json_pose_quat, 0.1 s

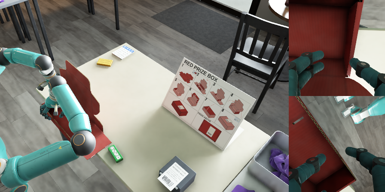R 422 -30 920, -16 23 -96, -86 45 25, 48, tips 0 -29 146, 12 23 147, -12 50 146. L 520 91 905, 13 -1 -99, 1 100 -1, 46, tips 0 32 145, 12 -31 147, -12 -31 147. Base. Camera 163 -921 1913, 49 50 -72, 73 -68 2
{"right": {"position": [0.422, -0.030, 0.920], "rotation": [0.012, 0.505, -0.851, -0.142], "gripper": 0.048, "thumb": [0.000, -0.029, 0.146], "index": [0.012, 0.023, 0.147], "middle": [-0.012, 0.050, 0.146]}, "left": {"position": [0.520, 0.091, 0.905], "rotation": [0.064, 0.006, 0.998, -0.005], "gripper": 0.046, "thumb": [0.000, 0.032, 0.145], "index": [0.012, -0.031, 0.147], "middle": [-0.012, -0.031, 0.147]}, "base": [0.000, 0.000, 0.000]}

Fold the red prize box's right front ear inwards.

{"right": {"position": [0.400, -0.074, 0.921], "rotation": [-0.022, 0.396, -0.898, -0.192], "gripper": 0.033, "thumb": [0.000, -0.016, 0.146], "index": [0.012, 0.018, 0.147]}, "left": {"position": [0.523, 0.059, 0.894], "rotation": [0.089, 0.006, 0.996, -0.010], "index": [0.012, -0.031, 0.146]}}
